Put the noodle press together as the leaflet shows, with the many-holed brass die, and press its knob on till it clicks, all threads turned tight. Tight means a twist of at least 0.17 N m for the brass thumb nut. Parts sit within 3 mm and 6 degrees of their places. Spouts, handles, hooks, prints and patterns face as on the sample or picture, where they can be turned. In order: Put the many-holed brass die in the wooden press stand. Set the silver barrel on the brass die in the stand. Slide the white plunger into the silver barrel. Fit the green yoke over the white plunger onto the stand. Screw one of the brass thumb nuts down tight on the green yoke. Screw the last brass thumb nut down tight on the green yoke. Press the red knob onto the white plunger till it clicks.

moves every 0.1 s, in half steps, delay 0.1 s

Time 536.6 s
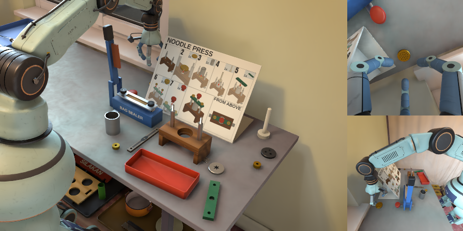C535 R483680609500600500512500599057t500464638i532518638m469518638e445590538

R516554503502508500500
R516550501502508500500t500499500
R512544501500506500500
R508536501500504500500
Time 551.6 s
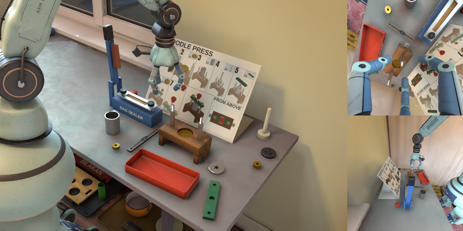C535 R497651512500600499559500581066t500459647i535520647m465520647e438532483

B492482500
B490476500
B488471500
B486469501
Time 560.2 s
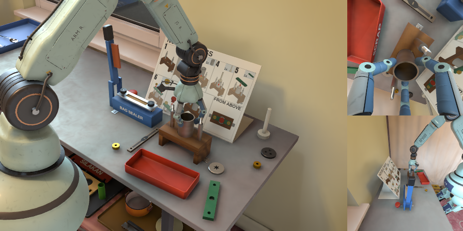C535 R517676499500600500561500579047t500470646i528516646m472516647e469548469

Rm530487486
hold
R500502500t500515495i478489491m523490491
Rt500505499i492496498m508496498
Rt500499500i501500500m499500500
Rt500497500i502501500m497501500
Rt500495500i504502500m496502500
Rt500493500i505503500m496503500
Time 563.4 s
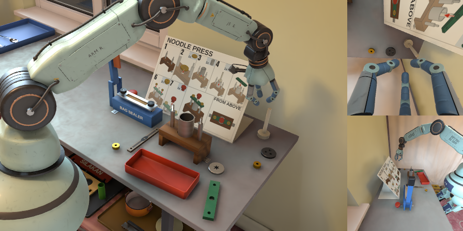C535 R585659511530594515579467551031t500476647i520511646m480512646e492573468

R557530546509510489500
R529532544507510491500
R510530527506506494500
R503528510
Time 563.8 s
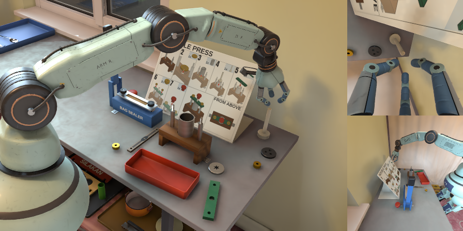C535 R594665519536592517581460544031t500476647i520512646m480512646e496587471

R500516500
hold
hold
hold
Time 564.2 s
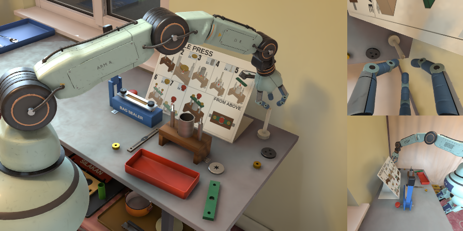C535 R594667519536591518580460544031t500476647i520512646m480512646e496587471

R498512506
R497524510
R499538508
R498546502500498500500t500506500i496498500m504498500
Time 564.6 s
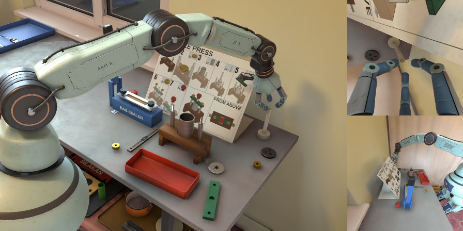C535 R593672521536591518580460544031t500476647i520512646m480512646e496590472

R500542500
R500532500t500506500i496498500m504497500
R500518500t500506500i496498500m504497500
Rt500505500i496498500m504497500
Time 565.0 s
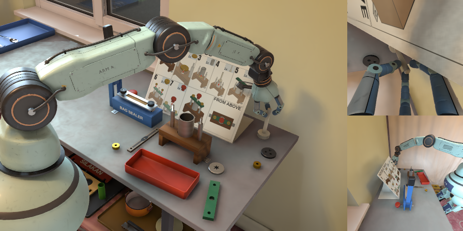C535 R593679521536591518580460545020t500483647i516509647m484509647e497594472

R500500500t500506500i496497500m504498500
Rt500506500i496497500m504498500
Rt500506500i496497500m504498500
Rt500502499i498499499m502499499
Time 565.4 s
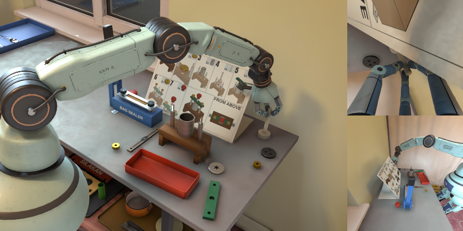C535 R593679521536591518580459545012t500489648i513508648m487508647e497594472

R500498500t500509495i488493493m511493493
R500488500t500516489i479487485m521488485
R500474500t500521486i474485480m526485481
R500468500t500520487m525486482
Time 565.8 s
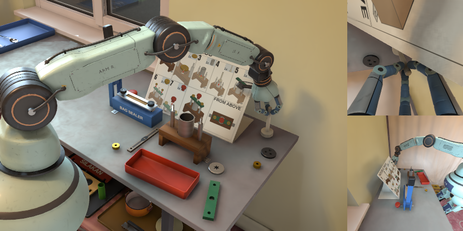C535 R593677521536591518580459545008t500491646i512507646m489506645e497592472

R500468500t500514492i481489488m518490489
R500482500t500513493i482490489
R500494500m518491489
hold
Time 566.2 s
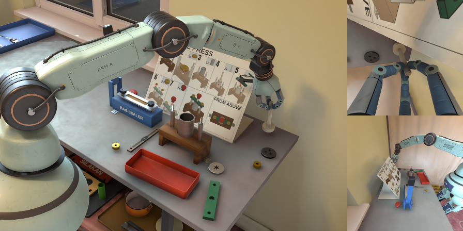C535 R593672521536591518580459545008t500490646i512507646m489506646e496590472

hold
R495490490
R488478477498500502500
R473458462498500504500
R455444453
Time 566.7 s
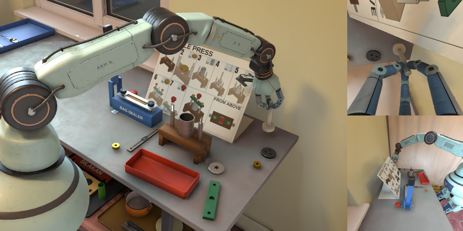C535 R591669517535592518580461545008t500490646i512507646m489506646e494582470

R439434454498500504500t500514491i480489487m519491488
R425434461498500506500t500516490i478488485m522489486
R418436471498500506500t500518489i476487483m524488484
R412440480496500506500t500519489i475486482m525487483
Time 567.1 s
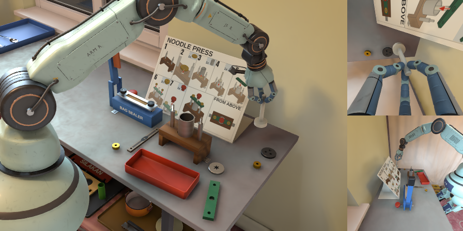C535 R577655508533593517581463545008t500491646i512507646m489506646e483559465

R407444486496500506500
R405448490496500506500
R403452492498500506500
R399458495499500508500
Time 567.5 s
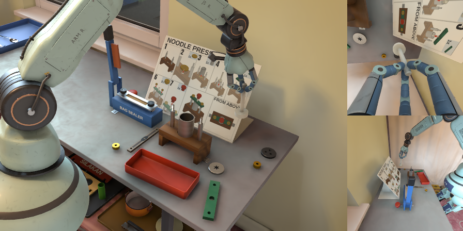C535 R557643504530594516582466546008t500491646i512507646m489506645e467542461

R397464495
R397472493496500506500
R393480489496500506500
R397492485498500506500
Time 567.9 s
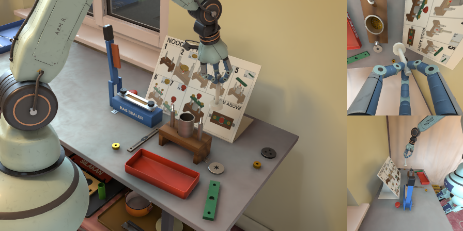C535 R534636503527595515583469546008t500491646i512507646m489506645e451532456

R412510480498500506500
R435524480
R467532488t500516490i477488484m522490485
R490530497t500513493i481491488m518492489
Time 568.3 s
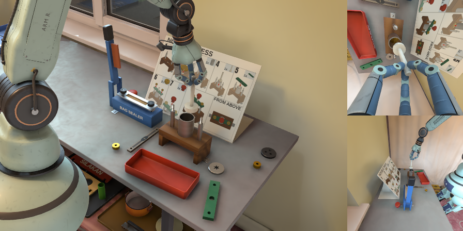C535 R517639498525596514584472546008t500491646i512507646m489506645e443528452

R498518500
R500504502500500502500
R500500500
hold
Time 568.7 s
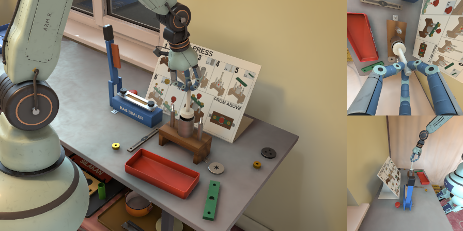C535 R516643498523596514584473546008t500491646i512507646m489506646e445529453

R502502500
R502510500
R502520500
R500520498
